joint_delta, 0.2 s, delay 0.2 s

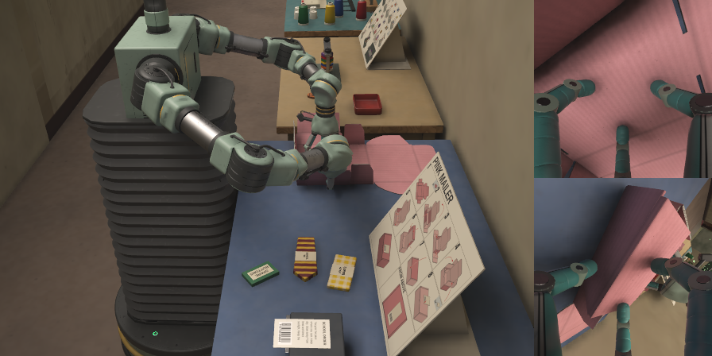R joints 72 46 -91 93 -71 53 100, 502 -91 81, -2 77 -64, -1 64 77, 70, tips 0 -43 145, 39 22 146, -36 21 144. L joints 70 23 -84 93 -144 109 125, 493 81 18, -1 0 -100, 0 100 0, 75, tips 0 45 147, 39 -23 146, -39 -23 147. Torso joints 345. Base. Camera 434 -1546 980, -7 84 -54, 100 6 -4

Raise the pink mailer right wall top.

R627534429564387583610498t500500500i497498499m500499500 L516505505525506517509499t500500500i499499500m500500500 B500500500
